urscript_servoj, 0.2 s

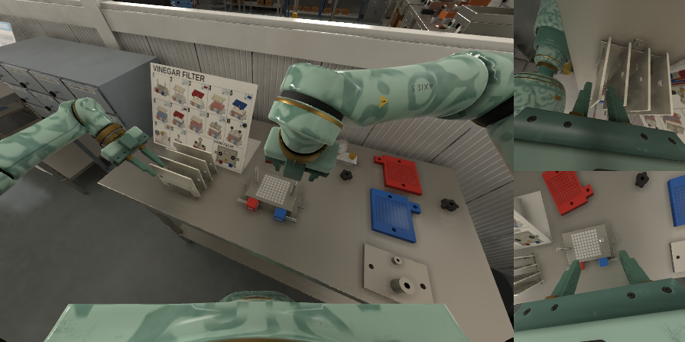R joints 104 24 -87 129 -144 129 79, 378 -85 210, 32 -13 -94, -37 -93 0, 66. L joints 69 56 -66 73 -98 114 -136, 472 306 102, -28 -65 -70, 92 -38 -1, 26. Torso joints 331. Base. Head 0 52. Camera 144 0 510, 61 0 -79, 0 -100 0
servoj([1.8155, 0.4251, -1.5130, 2.2559, -2.5119, 2.2492, 1.3739]) # right
rq_move(102) # right
servoj([1.2018, 0.9730, -1.1436, 1.2687, -1.7128, 1.9976, -2.3747]) # left
rq_move(194) # left
set_torso([0.331])
set_base([0.000, 0.000, 0.0000])
set_head([-0.0011, 0.9090])

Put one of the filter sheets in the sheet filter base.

servoj([1.1973, 0.9724, -1.1416, 1.2720, -1.7113, 1.9914, -2.3709]) # left
set_base([0.000, 0.000, 0.0003])
